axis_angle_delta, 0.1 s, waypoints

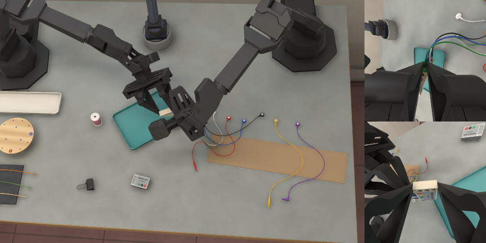R 333 34 138, 49 44 -75, 5 -87 -48, 39. L 332 81 127, -56 -24 -79, 71 35 -61, 5. Camera 1062 192 1541, -44 -7 -90, 2 100 -9

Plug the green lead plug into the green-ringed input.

right position: 0.0 -0.1 0.0; rotation: 0.92 -0.22 -0.32 0.5; gripper: 3.5
left position: 0.1 -0.1 -0.1; rotation: 0.26 -0.81 0.52 0.4; gripper: 0.0
